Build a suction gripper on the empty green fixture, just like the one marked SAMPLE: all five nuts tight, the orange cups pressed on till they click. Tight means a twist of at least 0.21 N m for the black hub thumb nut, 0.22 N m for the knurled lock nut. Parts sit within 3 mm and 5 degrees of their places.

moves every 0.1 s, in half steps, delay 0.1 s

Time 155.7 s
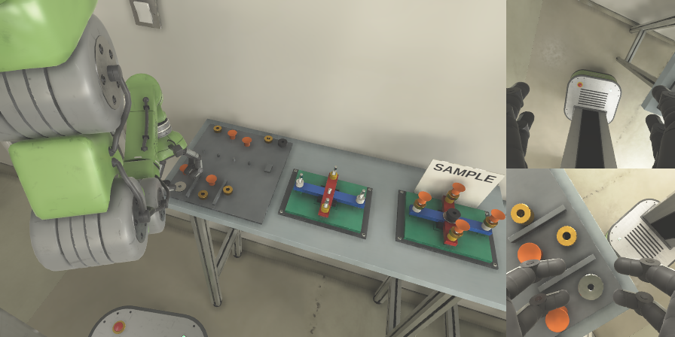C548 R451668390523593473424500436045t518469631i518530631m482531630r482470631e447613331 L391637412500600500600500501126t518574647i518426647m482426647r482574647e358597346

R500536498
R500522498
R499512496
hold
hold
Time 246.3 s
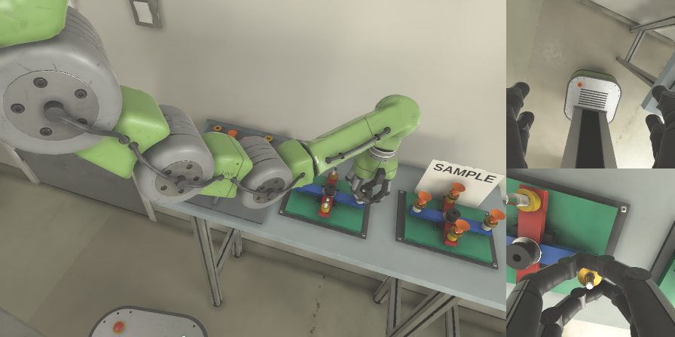C548 R568662375499600499600501491000t518489648i518496643m482515649r482506641e499603342 L391637412500600500600500501126t518574647i518426647m482426647r482574647e358597346

hold
R498496500498500500500t500516493i500494497m500476490r500501499
R498496500498488500500t500509495i500504500m500485493r500493502
R498496500500478498500t500498497i500516503m500498497r500481505
R496496499500474498500t500493498i500522504m500504498r500475506
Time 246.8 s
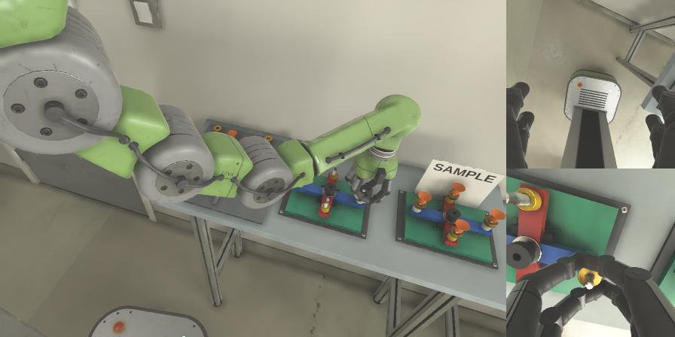C548 R568663375500600499600500499000t518487648i518497642m482515648r482505640e499603342 L391637412500600500600500501126t518574647i518426647m482426647r482574647e358597346

R496490499500478500500t500501499i500516505m500497499r500481507
R494478499500488500500t500497500i500522505m500502500r500473508
R487464506500492500500t500497500m500504500r500473506
R475442516498484500500i500506500r500485502
R458438529498472500500i500501500r500499500
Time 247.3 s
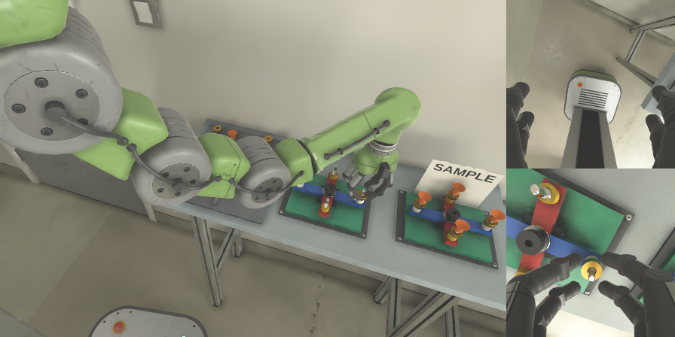C548 R567655376501600499599500514023t518481646i518521647m482518647r482475648e498603342 L391637412500600500600500501126t518574647i518426647m482426647r482574647e358597346

R437452546498456502500r500505499
R423472557498444502500i500499500r500506499
R416490564498438502500
R411502566498438500500
R413504566498438500500
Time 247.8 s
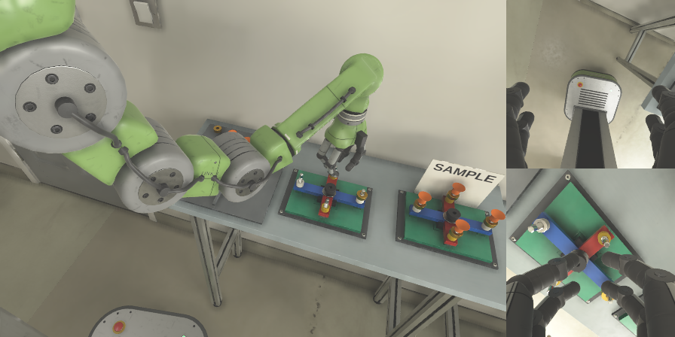C548 R550649389501600498585500553023t518481646i518520647m482520647r482480647e490604346 L391637412500600500600500501126t518574647i518426647m482426647r482574647e358597346

R414506564498436500500
R414506564500436500500
R414506564500438500500
R413506566500438500500
R413506566500438500500
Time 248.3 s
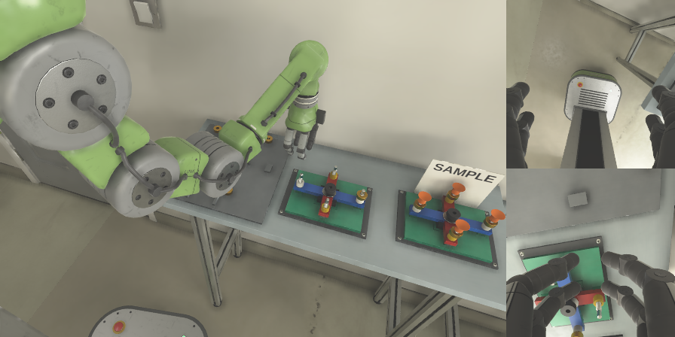C548 R528651407504600498543500590023t518481646i518520647m482520647r482480647e478607350 L391637412500600500600500501126t518574647i518426647m482426647r482574647e358597346

R414506564500438500500
R416506564500438500500
R416506564500438500500
R416506564502438498500
R414506564502438498500
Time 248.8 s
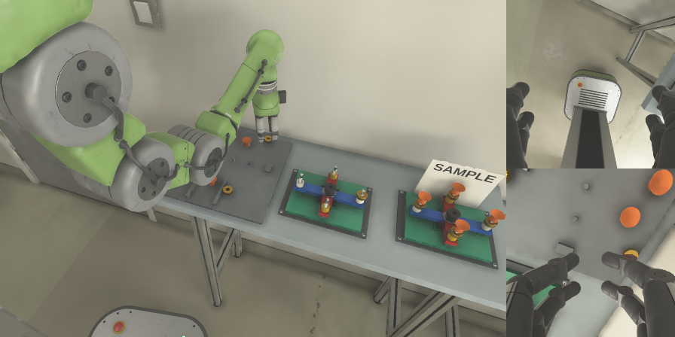C548 R505653426506600500482501598023t518481646i518520647m482520647r482480647e468607358 L391637412500600500600500501126t518574647i518426647m482426647r482574647e358597346

R414504564502438498500
R414504564502438500500
R416506564502438500500
R416506564502438498500
R418508561502440498500
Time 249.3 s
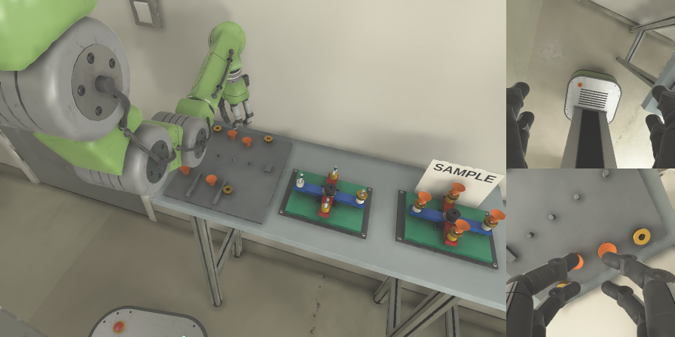C548 R483655443506600504433501574023t518481646i518520647m482520647r482480647e461604366 L391637412500600500600500501126t518574647i518426647m482426647r482574647e358597346

R427514554502446500500
R444522543504458501500
R467528525504476501500
R486526508502490500500
R498514500
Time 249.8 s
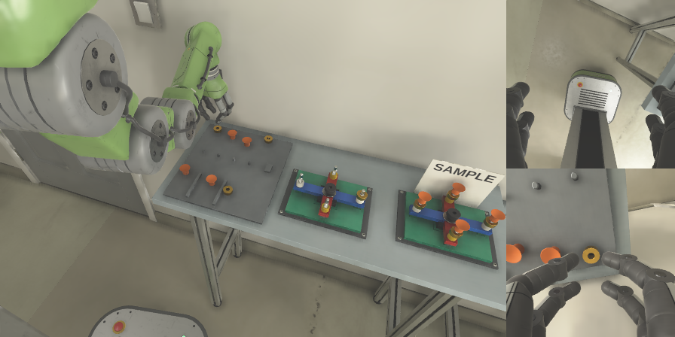C548 R470661453504600506413501549023t518481646i518520647m482520647r482480647e457602372 L391637412500600500600500501126t518574647i518426647m482426647r482574647e358597346

hold
hold
hold
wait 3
R501500496
hold
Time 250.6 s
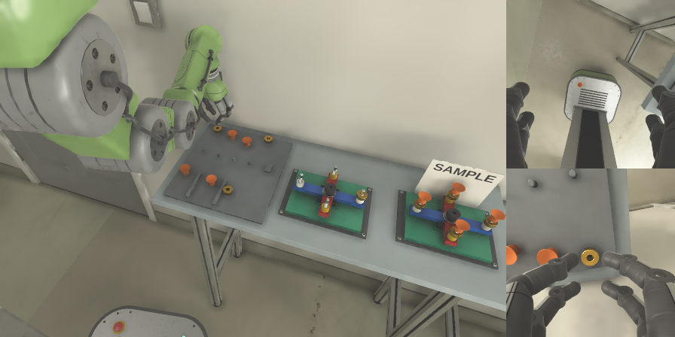C548 R470662453504600507413500549023t518481646i518520647m482520647r482480647e457602372 L391637412500600500600500501126t518574647i518426647m482426647r482574647e358597346

hold
hold
R500514500
R502530500
R502544500
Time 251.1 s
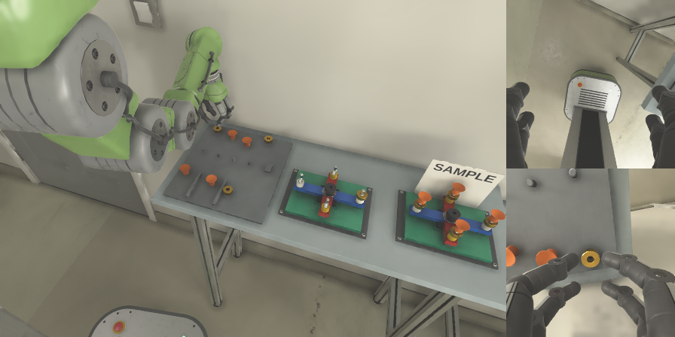C548 R471664453504600506413501549023t518481646i518520647m482520647r482480647e457602372 L391637412500600500600500501126t518574647i518426647m482426647r482574647e358597346

R500544500t500502500i500496500m500497500r500503500
R498536498t500505500i500494500m500495500r500505500
R498522498m500495500r500505500
Rt500505500i500494500m500495500r500505500
R498502498t500505500i500494500m500495500r500505500
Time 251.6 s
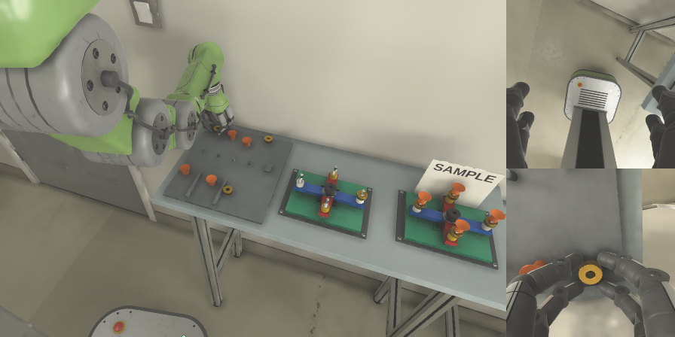C548 R471673453504600506413500549012t518486646i518514647m482515647r482485647e457603373 L391637412500600500600500501126t518574647i518426647m482426647r482574647e358597346

Rt500505500i500494500m500495500r500505500
Rt500505500i500494500m500495500r500505500
Rt500505500i500494500m500495500r500505500
Rt500505500m500494500r500506500
Rt500501500i500498499m500498499r500502499
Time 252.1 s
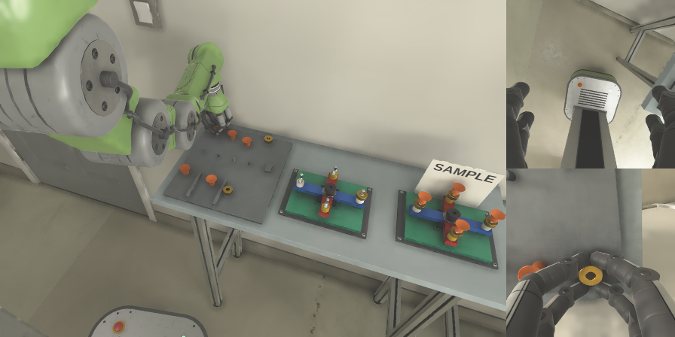C548 R470673453504600507413500549000t518492647i518507647m482509647r482491647e457603373 L391637412500600500600500501126t518574647i518426647m482426647r482574647e358597346

Rt500505497i500492496m500492496r500508496
Rt500509495i500486493m500487493r500513493
Rt500511494i500483491m500484492r500516492
R500496498
R500492498i500484492m500485493
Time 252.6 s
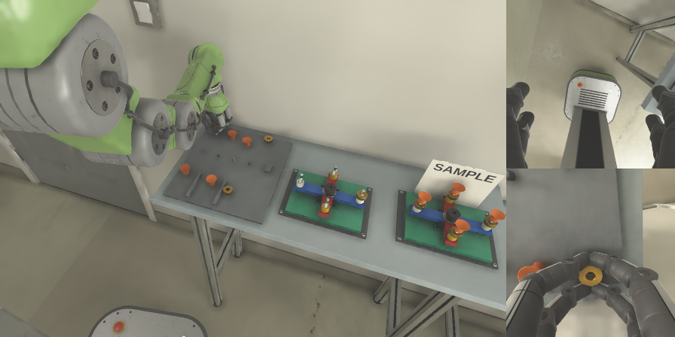C548 R471673453504600506413500549000t519494646i518505646m482506646r482494645e457603373 L391637412500600500600500501126t518574647i518426647m482426647r482574647e358597346

R500486498
R498482498
R498486498
hold
hold
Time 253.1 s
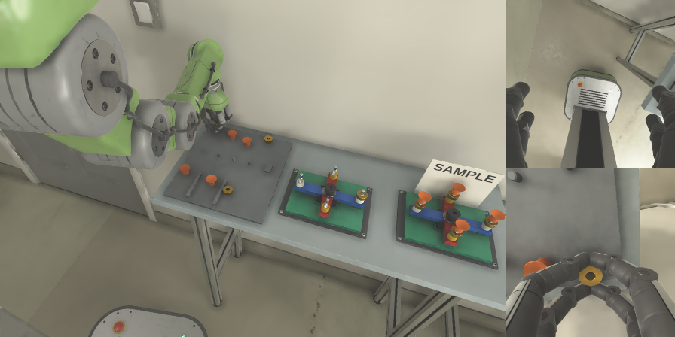C548 R471671453504600507413500549000t519494646i518505646m482506645r482494645e457603373 L391637412500600500600500501126t518574647i518426647m482426647r482574647e358597346

hold
R501482496500498500500
R506466489500492500500
R523458472500472500500
R541462450500452500500
R557468433500436500500
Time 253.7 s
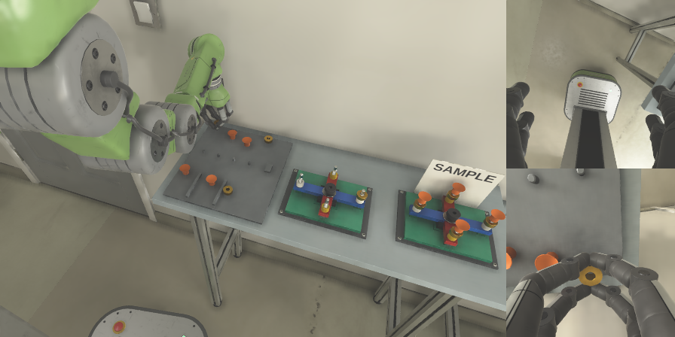C548 R472665451504600507409500542000t519494646i518505646m482506646r482494645e458604370 L391637412500600500600500501126t518574647i518426647m482426647r482574647e358597346

R564478424500428500500
R569484421498424500500
R569486421498422500500
R566486422498422500500
R566486422498422500500
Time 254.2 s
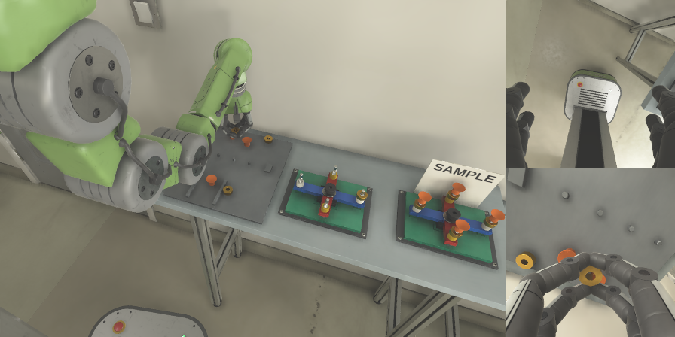C548 R490659431498600508403500474000t519494646i518505646m482506646r482494645e464609353 L391637412500600500600500501126t518574647i518426647m482426647r482574647e358597346

R567484420498422500500
R567484420498422500500
R567484420498422498500
R567484420498422500500
R567486420498422500500
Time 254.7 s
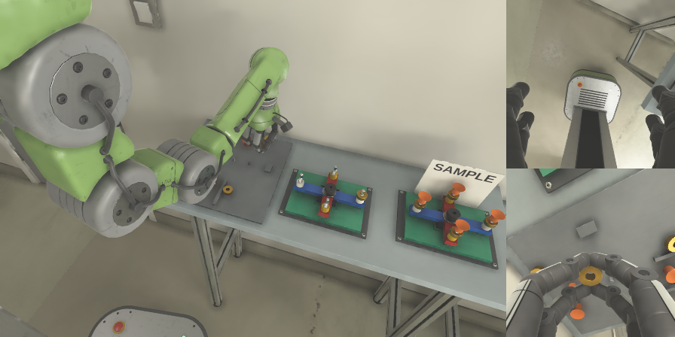C548 R505656413494600506437501423000t519494646i518505646m482506646r482494645e468607346 L391637412500600500600500501126t518574647i518426647m482426647r482574647e358597346

R566486422500422500500
R566484422500422500500
R566484422498422498500
R565484422498422498500
R563484422498422500500
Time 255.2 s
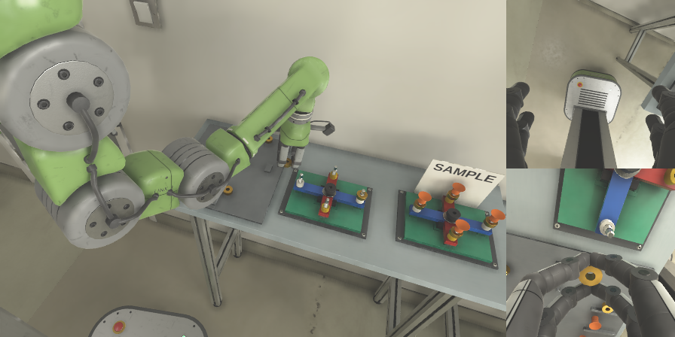C548 R525652391492600500507501400000t519494646i518505646m482506646r482494645e474600339 L391637412500600500600500501126t518574647i518426647m482426647r482574647e358597346

R565482422500422500500
R565484422500422498500
R560492427498428498500
R550502438498438500500
R532516459498460500500
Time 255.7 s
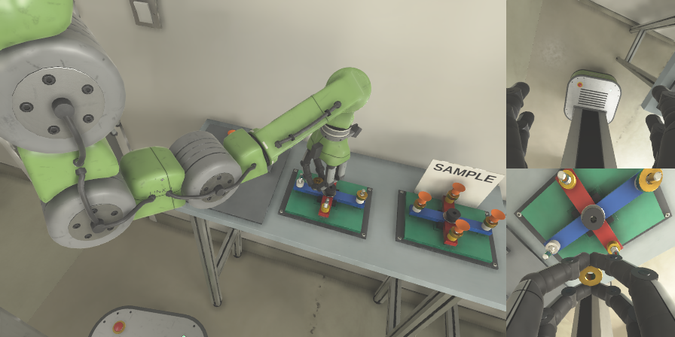C548 R541649372494600495567500426000t519494646i518505646m482506646r482494645e480594335 L391637412500600500600500501126t518574647i518426647m482426647r482574647e358597346

R514522480500480498500
R501516494
hold
R498498500
hold
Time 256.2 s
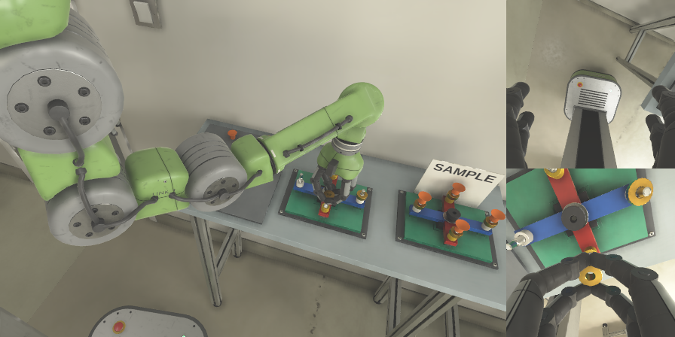C548 R544653368495600494577501436000t519494646i518505646m482506646r482494645e480595335 L391637412500600500600500501126t518574647i518426647m482426647r482574647e358597346

R498498498
R498500498
R498502498
R498504498
R498504498
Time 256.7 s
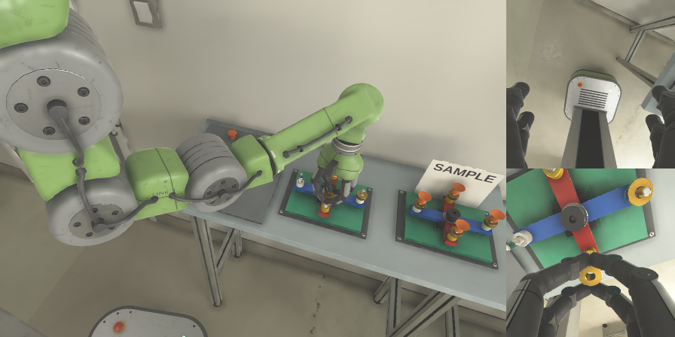C548 R545654368495600494577500436000t519494646i518505646m482506646r482494645e480595335 L391637412500600500600500501126t518574647i518426647m482426647r482574647e358597346

R498508500
R496512499
R496516497
R498516498
R498516498
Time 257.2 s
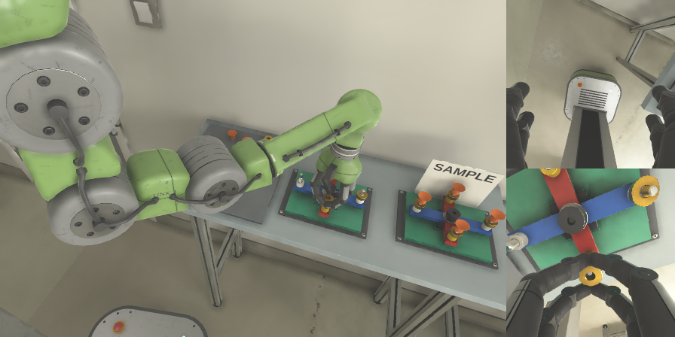C548 R545657368495600494577500436000t519494646i518505646m482506646r482494645e480596335 L391637412500600500600500501126t518574647i518426647m482426647r482574647e358597346

R498516500
hold
hold
R498496498
hold
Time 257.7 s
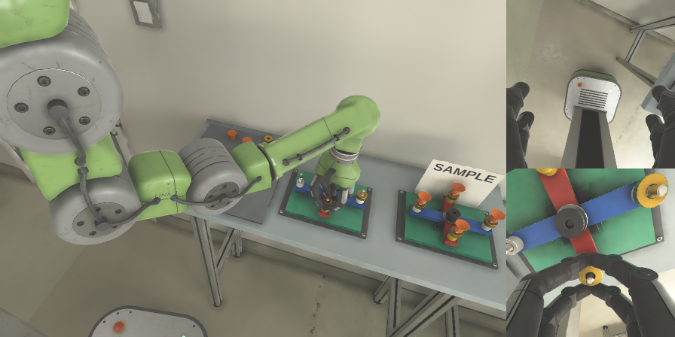C548 R545660368495600494577500436000t519494646i518505646m482506646r482494645e480598335 L391637412500600500600500501126t518574647i518426647m482426647r482574647e358597346

hold
hold
hold
R496498499
hold
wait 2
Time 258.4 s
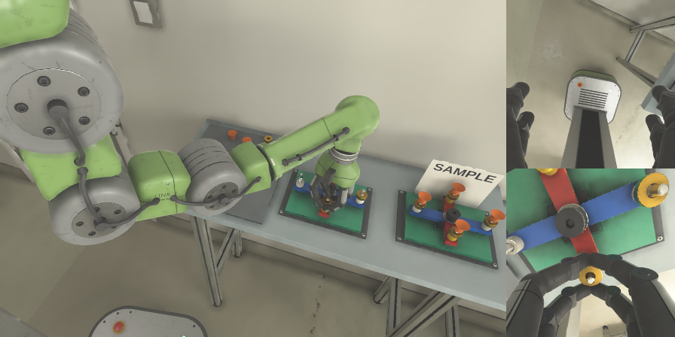C548 R544660368495600494577500436000t519494646i518505646m482506646r482494645e480598334 L391637412500600500600500501126t518574647i518426647m482426647r482574647e358597346

R498500498
R498504498
R498504498505500495500
R498500498510506490500
R496498497508544491500
R496498497505586497500
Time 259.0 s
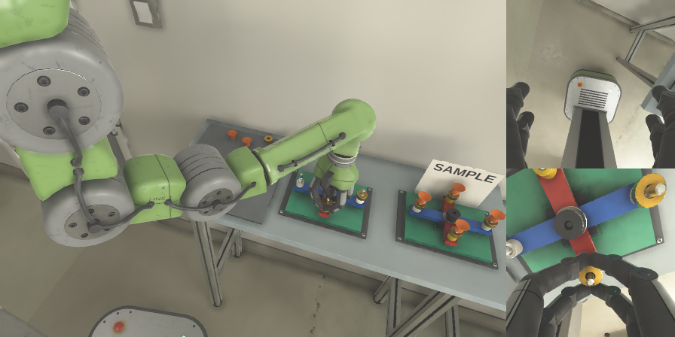C548 R544661368499600499569500428000t519494646i518505646m482506646r482495645e477601332 L391637412500600500600500501126t518574647i518426647m482426647r482574647e358597346

R498498498502608500500
R498498500500612500500
R498498500498614500500
R498498498500614500500
R498498498500614498500
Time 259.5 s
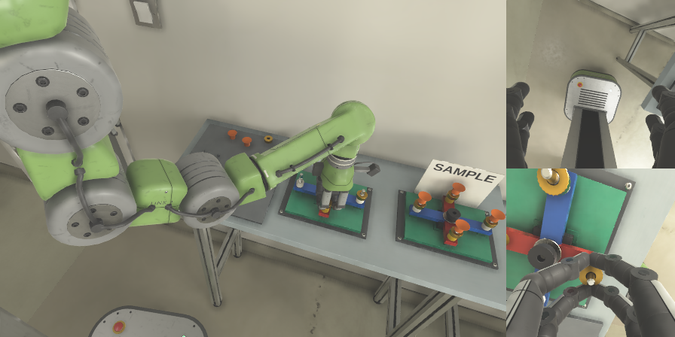C548 R544661368499600500487500401000t519494646i518505646m482504645r482497644e477604332 L391637412500600500600500501126t518574647i518426647m482426647r482574647e358597346

R496498497500614500500
R498498498500612500500
R498498498500614500500
R498498500500614500500
R498498500500614500500
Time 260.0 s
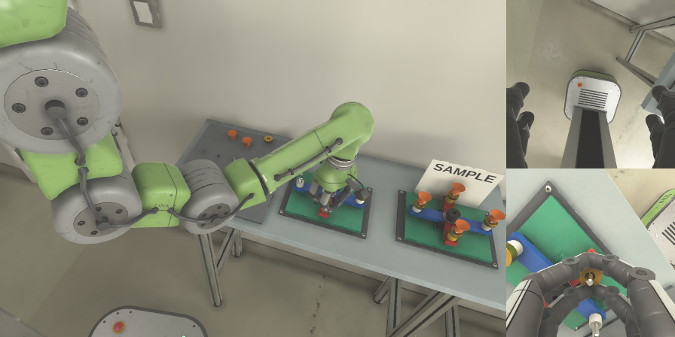C548 R544661368500600501409500458000t519495645i518502645m482504645r482498644e477607332 L391637412500600500600500501126t518574647i518426647m482426647r482574647e358597346

R498496500500612500500
R498496498500614500500
R498498498500614500500
R498498498500614500500
R498498498500612500500
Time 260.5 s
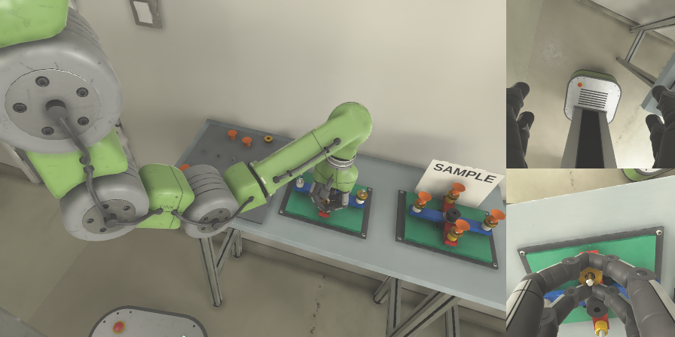C548 R544661368501600501416500555000t519495645i518502645m482504645r482498644e477611332 L391637412500600500600500501126t518574647i518426647m482426647r482574647e358597346

R498498498500614500500
R498498500500614500500
R498498500500614500500
R498498498500614500500
R498498498500612500500
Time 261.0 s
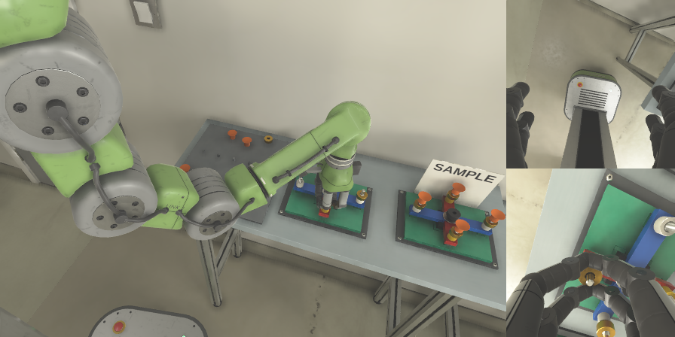C548 R545661368501600500512500599000t519495645i518501645m482504645r482498644e477614333 L391637412500600500600500501126t518574647i518426647m482426647r482574647e358597346

R498498498500612500500
R498498498500614500500
R498498498500614500500
R496496497500614500500
R496496497500614500500
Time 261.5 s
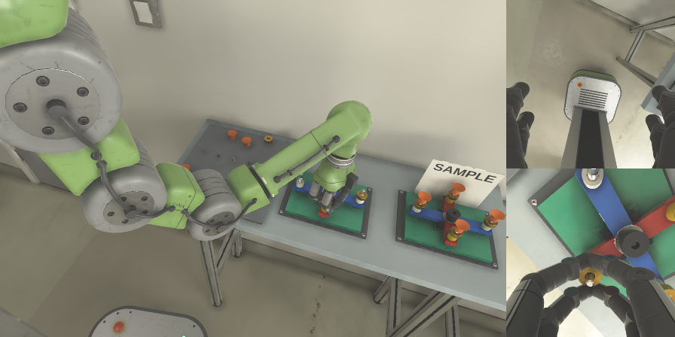C548 R545661368500600499586501551000t519495645i518501645m482504645r482498644e478615333 L391637412500600500600500501126t518574647i518426647m482426647r482574647e358597346

R498498500500608500500
R498498500500582498500t499504498i500494497m500493496r500505498
R496498499500554498500t499496500i500505500m500503499r500494501
R496498497502540500500t500491501i500513501m500510501r500487502
R498498498502536500500t500489502i500515502m500512502r500485503
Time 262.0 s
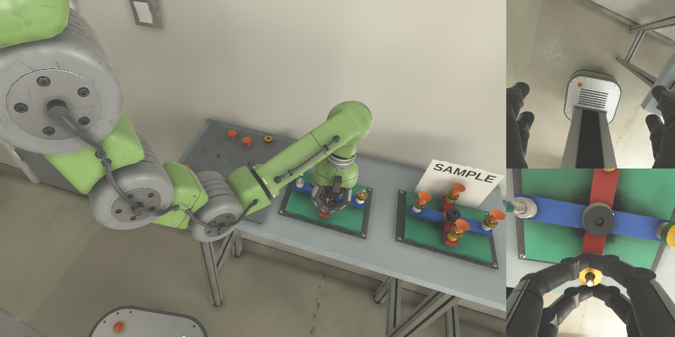C548 R544661368499600499597500477000t519491645i518504644m482507644r482496644e478616333 L391637412500600500600500501126t518574647i518426647m482426647r482574647e358597346

R498498498500534500500t500491501i500515502m500512502r500485503
R498498500500528500500t500496501i500509502m500506502
R498496500500516500500t499500500i500502501m500501501r500498501
Rt500501500i500498500m500499500r500502500
hold
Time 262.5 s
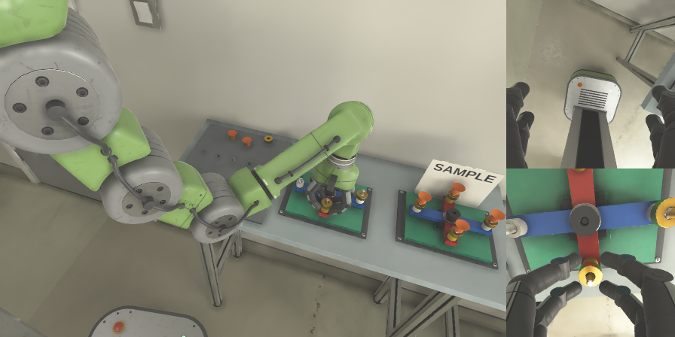C548 R545661368499600499591500458018t518484647i518518647m482517647r482482647e479618333 L391637412500600500600500501126t518574647i518426647m482426647r482574647e358597346

hold
R498498498500454500500
R498498500500408500500
R498498500500386500500
R498498500500386500500
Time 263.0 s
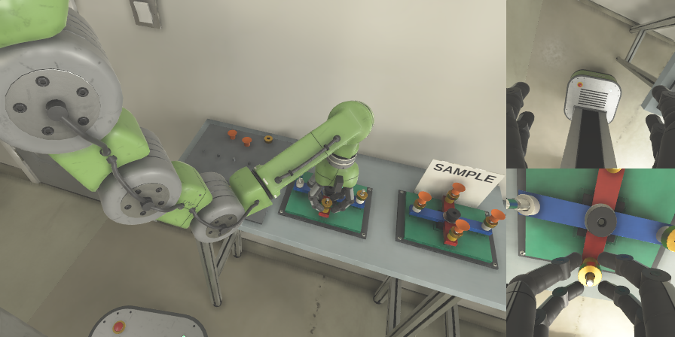C548 R545661368500600499600501509016t519484647i518516647m482516647r482484647e479617334 L391637412500600500600500501126t518574647i518426647m482426647r482574647e358597346

R496498497500386500500
R496498497500386500500
R498496498500384500500
R498498500500384500500
R498498500500386500500
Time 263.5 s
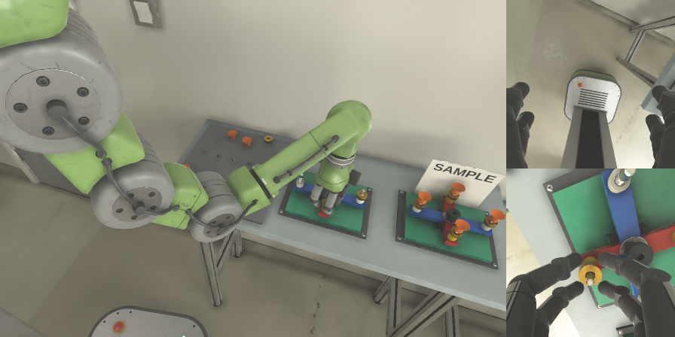C548 R545661368501600499544501590016t519484647i518516647m482516647r482484647e478616333 L391637412500600500600500501126t518574647i518426647m482426647r482574647e358597346

R498498498500386500500
R498498498500386500500
R496498497500386500500
R496498497500386500500
R498498498500386500500
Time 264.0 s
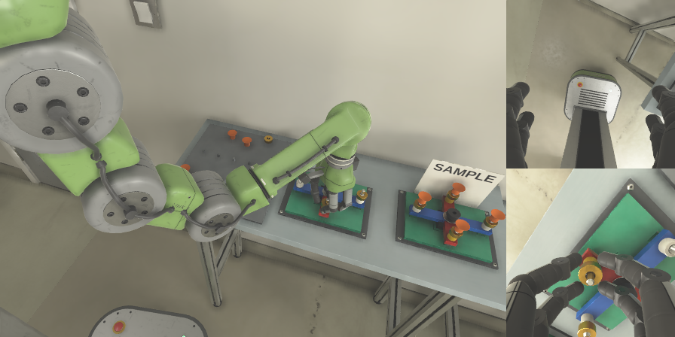C548 R545661368501600500456501590016t519484647i518516647m482516647r482484647e477615333 L391637412500600500600500501126t518574647i518426647m482426647r482574647e358597346

R498498500500386500500
R498498500500386500500
R498498498500384500500
R496498497500384500500
R498498500500386498500
